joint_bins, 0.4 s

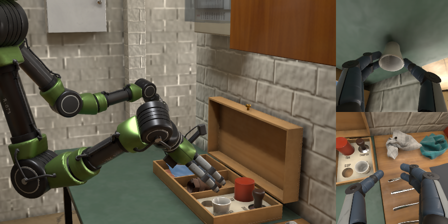R joints 38 8 114 49 -101 60, 559 -446 172, 67 -21 -71, -14 -98 16, 36, tips 0 -27 145, 12 26 147, -12 26 146. L joints 13 31 68 -10 -57 -139, 735 350 55, 21 -22 -95, 70 71 -1, 43, tips 0 30 145, 12 -30 146, -12 -30 146. Torso joints 612. Base. Camera 91 -1365 586, 35 91 -23, 94 -35 0

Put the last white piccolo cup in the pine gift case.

128 128 128 128 128 128 73 128 128 128 128 128 128 128 128 128 128 129 138 129 117 126 58 128 128 128 128 128 128 128 128 128 128 128 128 128
